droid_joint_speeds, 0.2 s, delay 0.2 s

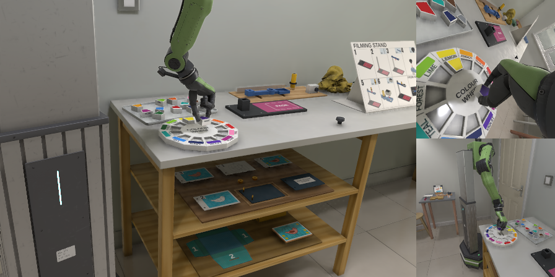R joints -63 48 92 -51 117, -33 -528 74, -29 4 -96, 12 -99 -8, 17, tips 15 25 124, 15 67 125, 6 45 62, -10 43 56. Torso joints 898. Base. Camera -967 233 488, 71 -60 -38, -63 -78 6

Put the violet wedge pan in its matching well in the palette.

[-0.02, -0.19, -0.05, -0.18, 0.37, 0.98, 0.000, 0.000, 0.000, 0.000, 0.000, 0.000, 0.000, 0.000, 0.000, 0.000, 0.000, 0.000, 0.000, 0.000, 0.000, 0.00]
